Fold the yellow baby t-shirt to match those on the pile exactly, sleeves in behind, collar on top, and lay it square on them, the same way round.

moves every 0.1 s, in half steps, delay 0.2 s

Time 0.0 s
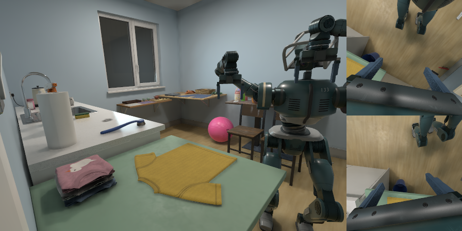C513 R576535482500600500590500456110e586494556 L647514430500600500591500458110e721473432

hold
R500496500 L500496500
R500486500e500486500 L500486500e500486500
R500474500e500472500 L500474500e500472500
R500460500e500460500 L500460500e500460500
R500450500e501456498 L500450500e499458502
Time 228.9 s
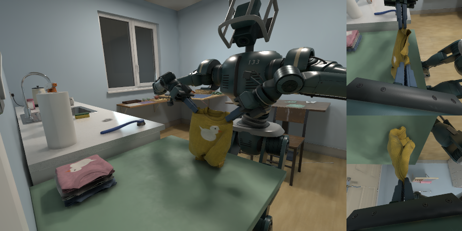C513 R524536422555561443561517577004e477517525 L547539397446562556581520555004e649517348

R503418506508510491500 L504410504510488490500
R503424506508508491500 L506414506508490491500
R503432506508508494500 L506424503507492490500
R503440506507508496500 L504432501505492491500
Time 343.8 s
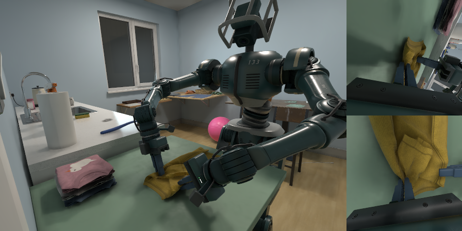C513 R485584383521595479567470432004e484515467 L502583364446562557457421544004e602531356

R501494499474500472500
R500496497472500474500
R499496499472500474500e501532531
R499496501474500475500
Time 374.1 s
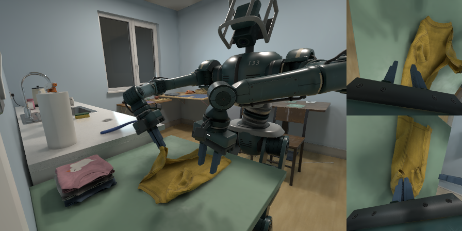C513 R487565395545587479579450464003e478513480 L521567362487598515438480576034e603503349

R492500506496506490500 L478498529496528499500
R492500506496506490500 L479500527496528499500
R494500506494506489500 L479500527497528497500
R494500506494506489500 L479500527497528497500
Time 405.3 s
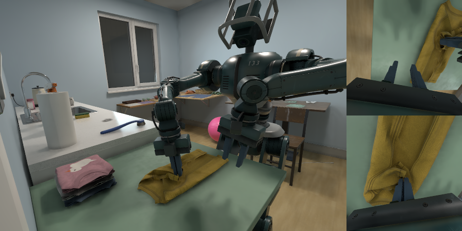C513 R500581375513599497597487478003e496513451 L541565365486598515432479570034e622499345

R503506497
R504506498500498503500
R504506498500500503509
R507504498
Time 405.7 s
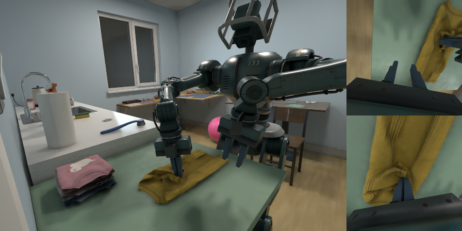C513 R501581375512599497597488478003e496513450 L541565365486598515432479570034e622499345

R507500498500500500517
R508498497
R508498497500500500510
R510498498
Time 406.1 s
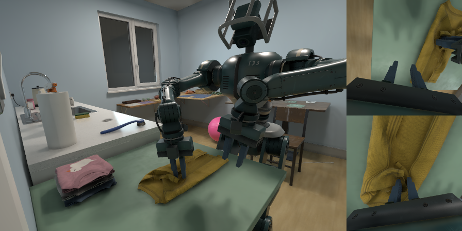C513 R502582374511599497597489478020e497514450 L541565365486598515432479570034e622499345

R507498498500500500503
R504494498
R501490499
R501484501
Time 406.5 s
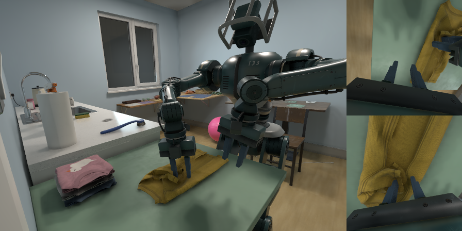C513 R504582374511599497597489478033e497513449 L541565365486598515432479570034e622499345

R500476503
R500468503e493478502
R501464501e494474500
R501468501501502501500
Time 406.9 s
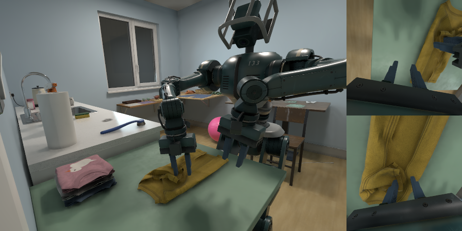C513 R504579374511599497597489478033e496512450 L541565365486598515432479570034e622499345

R503476506501506501500
R503480511501510501500
R503484517499514501500
R505488521499516501500
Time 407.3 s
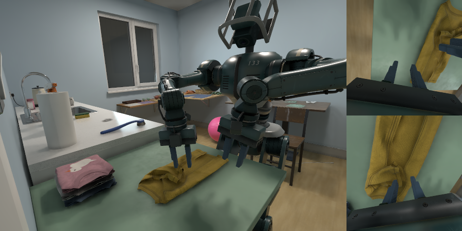C513 R504572375510599498597489476033e495507450 L541565365486598515432479570034e622499345

R505490527501516501500
R509492531501516501500
R511492535501516501500
R509494537501516501500
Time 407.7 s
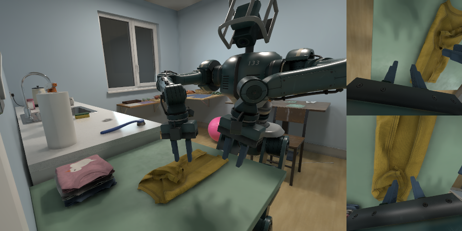C513 R505569379509600496593490466033e491505455 L541565365486598515432479570034e622499345

R511496538501516501500
R514498535501516501500
R514498532501516501500e485486522
R514500532503516503500
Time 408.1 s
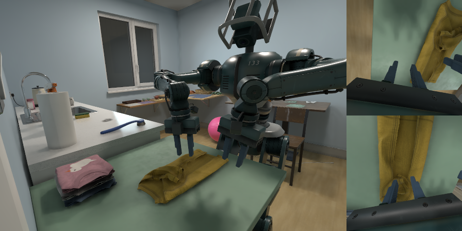C513 R508568386507600496589492455033e486504461 L541565365486598515432479570034e622499345

R515504534503516503500
R515508534503516503500
R515508534503516503500
R516512535504516504500
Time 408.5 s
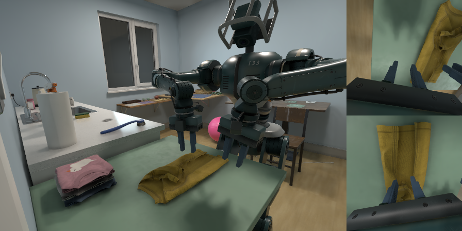C513 R511568393505600497583494445033e483502465 L541565365486598515432479570034e622499345

R518514536504516504500
R516516532503514503500
R515514528501512501500
R513514524501510501500
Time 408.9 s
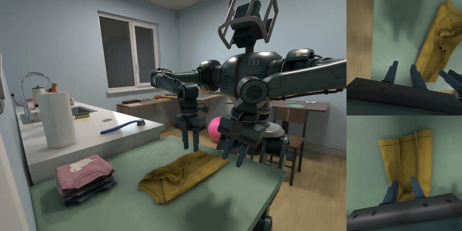C513 R514570400502600498576497435033e482502469 L541565365486598515432479570034e622499345

R512510520501508501500
R507508513501506501500
R504504507
hold
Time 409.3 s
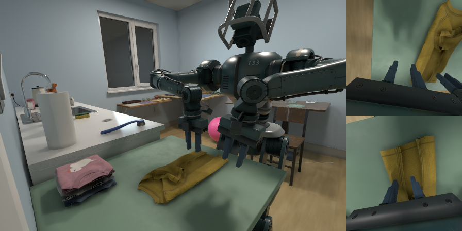C513 R517573406501600499571499430033e481503471 L541565365486598515432479570034e622499345

hold
R500500500
hold
R500502500
R500504500
R500506500
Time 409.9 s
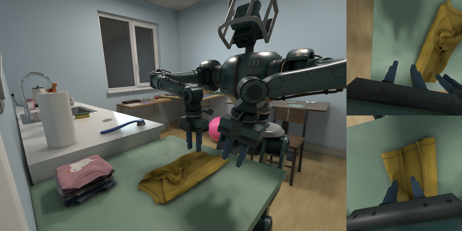C513 R517573406501600499570499429033e481503471 L541565365486598515432479570034e622499345

R500508500
R500510500500502500500
R499512499
R499512499
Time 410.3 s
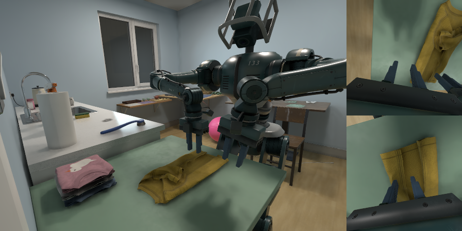C513 R517575407501600500570499429033e481504471 L541565365486598515432479570034e622499345

R499512499
R500512500501500501500
R500512500e503498494
R500512500
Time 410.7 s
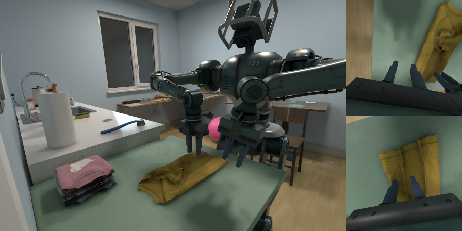C513 R517577406500600500570499428033e481505470 L541565365486598515432479570034e622499345

R500510500
R500512500
R500512500
R500512500
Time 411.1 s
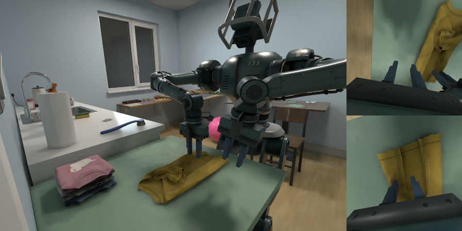C513 R517580406500600500569500428033e481505470 L541565365486598515432479570034e622499345

R500512500
R500512500
R500512500
R500510500
